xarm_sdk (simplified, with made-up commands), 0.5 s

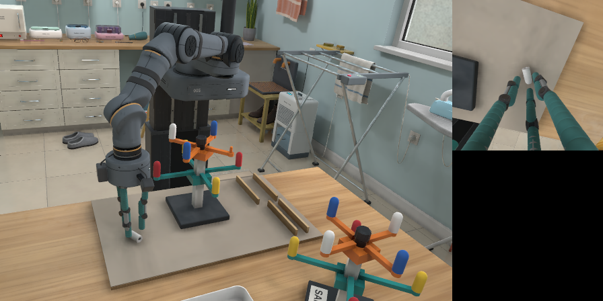R 529 -322 866, 4 2 -100, 85 -52 2, 34. Base. Camera 1320 -473 1467, -81 40 -43, 41 91 9
arm.set_servo_cartesian([529.1, -322.1, 865.7, 178.7, -2.3, 58.7])
arm.set_gripper_position(223)
base.move(0.0, 0.0, 0.0)

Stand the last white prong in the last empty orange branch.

arm.set_servo_cartesian([530.7, -322.9, 848.5, 178.6, -2.4, 58.8])
base.move(0.0, -0.2, 0.0)
